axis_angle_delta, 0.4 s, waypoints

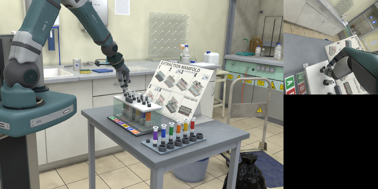R 169 522 158, 19 1 -98, -3 100 0, 1, tips 15 34 124, 16 56 125, 7 45 63. Base. Camera 827 -632 464, -43 87 -25, 89 45 3

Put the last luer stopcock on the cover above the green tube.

position: 0.0 0.0 0.0; gripper: 0.3; thumb: 0.0 -0.2 0.0; index: 0.0 0.2 0.0; middle: 0.0 0.0 0.0
base: 0.0 0.0 0.0
